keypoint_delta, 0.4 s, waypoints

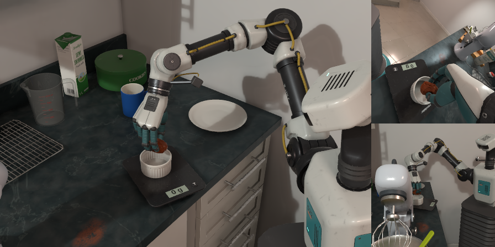R -75 707 925, 3 100 6, -41 7 -91, 24, tips 15 26 124, 24 65 125, 7 65 125, -10 41 65, -21 39 58. Camera 817, 0 57 82, 100 -1 0

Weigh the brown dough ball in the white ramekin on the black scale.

R498501501498500495502499503t500502499i500500500m500499500r500500500l500500500
